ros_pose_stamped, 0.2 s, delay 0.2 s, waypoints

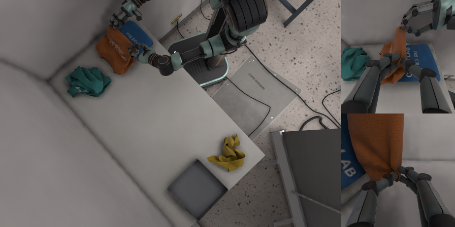R 493 -113 155, 90 39 -21, 19 10 98, 0, tips 0 -8 144, 12 6 147, -12 7 146. L 442 33 159, 49 -73 -47, -87 -45 -21, 0, tips 0 12 145, 12 -3 147, -12 -5 147. Base. Camera 416 519 1322, -4 -10 -99, -94 33 0
right_pose: {position: {x: 0.4929, y: -0.1134, z: 0.1553}, orientation: {x: 0.421, y: 0.654, z: 0.523, w: 0.348}}
right_gripper: {position: 0.0000}
right_thumb: {thumb_x: 0.0000, thumb_y: -0.0076, thumb_z: 0.1442}
right_index: {index_x: 0.0115, index_y: 0.0056, index_z: 0.1472}
right_middle: {middle_x: -0.0115, middle_y: 0.0071, middle_z: 0.1464}
left_pose: {position: {x: 0.4420, y: 0.0328, z: 0.1586}, orientation: {x: 0.706, y: -0.489, z: 0.478, w: 0.186}}
left_gripper: {position: 0.0000}
left_thumb: {thumb_x: 0.0000, thumb_y: 0.0117, thumb_z: 0.1451}
left_index: {index_x: 0.0115, index_y: -0.0034, index_z: 0.1467}
left_middle: {middle_x: -0.0115, middle_y: -0.0045, middle_z: 0.1470}
base: {forward: 0.0000, left: 0.0000, turn_left: 0.000}

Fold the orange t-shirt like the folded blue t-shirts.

right_pose: {position: {x: 0.4937, y: -0.1136, z: 0.1557}, orientation: {x: 0.420, y: 0.653, z: 0.526, w: 0.347}}
right_thumb: {thumb_x: 0.0000, thumb_y: 0.0186, thumb_z: 0.1281}
right_index: {index_x: 0.0115, index_y: -0.0189, index_z: 0.1330}
right_middle: {middle_x: -0.0115, middle_y: -0.0149, middle_z: 0.1345}
left_pose: {position: {x: 0.4416, y: 0.0331, z: 0.1580}, orientation: {x: 0.705, y: -0.492, z: 0.479, w: 0.179}}
left_thumb: {thumb_x: 0.0000, thumb_y: -0.0167, thumb_z: 0.1286}
left_index: {index_x: 0.0115, index_y: 0.0188, index_z: 0.1336}
left_middle: {middle_x: -0.0115, middle_y: 0.0194, middle_z: 0.1336}
base: {forward: -0.0160, left: -0.0069, turn_left: -0.001}
